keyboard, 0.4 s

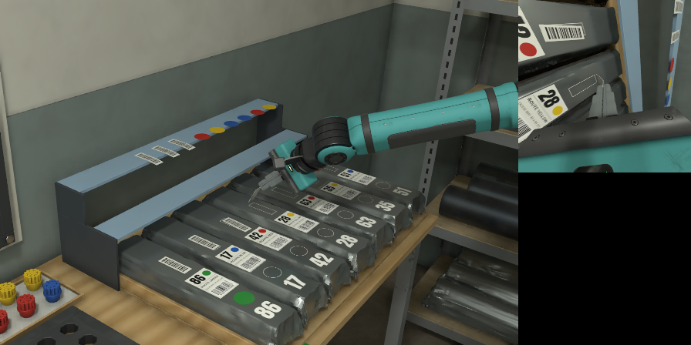R 50 646 1291, -59 69 41, -57 -72 40, 0. Camera 782, 2 43 90, 100 -5 0

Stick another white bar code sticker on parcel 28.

-
